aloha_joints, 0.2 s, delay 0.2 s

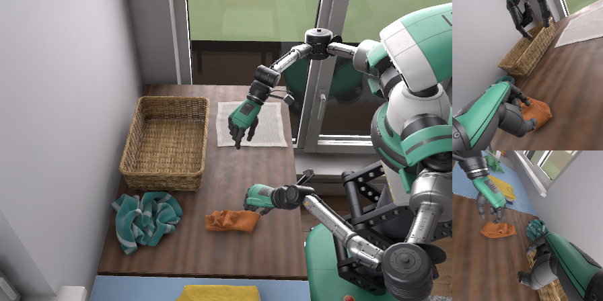R joints 82 49 -73 110 75 -57 10, 528 -77 171, 5 7 -100, 64 77 9, 25, tips 15 19 124, 15 75 126, 6 43 74, -10 40 66, -21 39 60. L joints 85 67 -97 125 42 -38 46, 487 116 79, 14 -8 -99, -83 54 -16, 16, tips 15 -25 124, 15 -69 126, 6 -44 74, -10 -40 66, -21 -39 60. Torso joints 228. Base. Camera 558 892 1141, 2 -69 -72, -100 -3 0
[1.479, 1.168, -1.688, 2.181, 0.725, -0.670, 0.802, 0.17, 0.015, -0.025, 0.124, 0.015, -0.069, 0.126, 0.006, -0.044, 0.074, -0.010, -0.040, 0.066, -0.021, -0.039, 0.060, 1.438, 0.858, -1.269, 1.918, 1.302, -0.999, 0.170, 0.26, 0.015, 0.019, 0.124, 0.015, 0.075, 0.126, 0.006, 0.043, 0.074, -0.010, 0.040, 0.066, -0.021, 0.039, 0.060, 0.228, 0.000, 0.000, 0.000]

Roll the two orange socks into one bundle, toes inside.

[1.473, 1.174, -1.697, 2.173, 0.733, -0.638, 0.774, 0.17, 0.016, -0.024, 0.124, 0.015, -0.069, 0.126, 0.006, -0.044, 0.074, -0.010, -0.040, 0.065, -0.021, -0.039, 0.059, 1.439, 0.857, -1.269, 1.919, 1.301, -1.000, 0.171, 0.26, 0.015, 0.019, 0.124, 0.015, 0.075, 0.126, 0.006, 0.043, 0.075, -0.010, 0.040, 0.066, -0.021, 0.039, 0.059, 0.228, 0.000, 0.000, 0.000]
